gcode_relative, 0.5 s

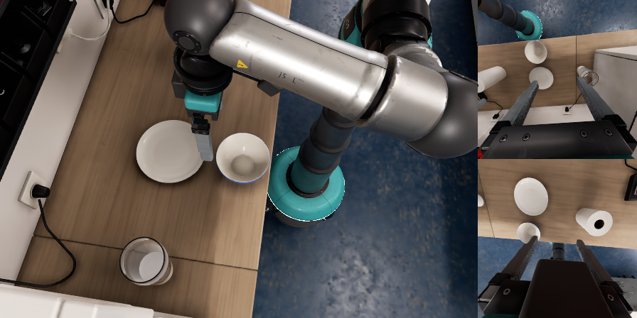R 398 46 406, 0 0 -100, 0 -100 0, 80. L 315 358 484, 0 0 -100, 0 100 0, 80. Camera 242 620 991, 4 -39 -92, -99 -15 1

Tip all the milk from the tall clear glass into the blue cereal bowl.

T1 G91 G1 X-0.1 Y0.1 Z13.6
T2 G91 G1 X0.1 Y0.1 Z13.8
